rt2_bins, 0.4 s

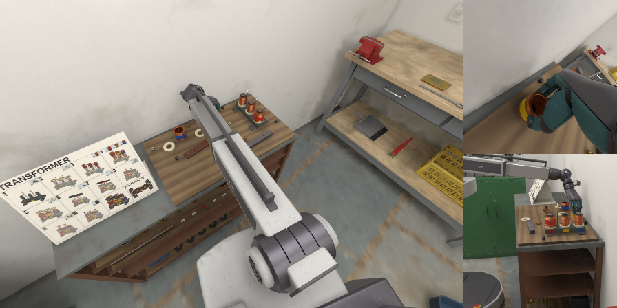R 835 5 68, 0 0 -100, 54 -84 0, 50, tips 16 15 122, 21 79 123, 4 80 123, -12 74 120, -27 76 107. Base. Camera 23 149 837, 54 -18 -82, -32 -95 0

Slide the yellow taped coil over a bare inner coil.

0 128 128 132 128 128 128 159 128 129 127 128 128 128 128 128 128 128 126 127 128 128 128 128 128 128
